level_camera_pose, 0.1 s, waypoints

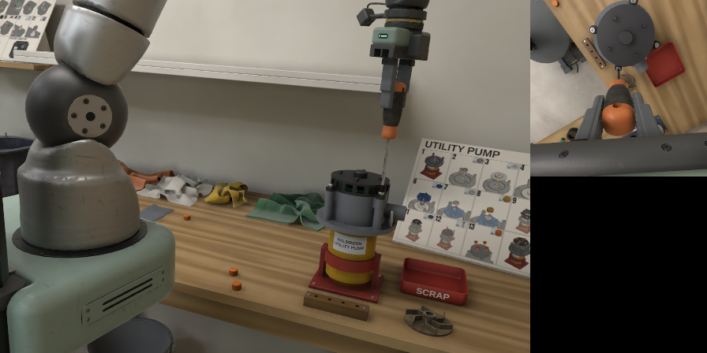R 232 56 807, 0 100 1, 75 -1 67, 31. Base. Camera 448, 2 25 97, 100 -7 0
R558514452500600501575499567031 B500500500

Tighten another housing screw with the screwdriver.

R558515452500600501585499552022
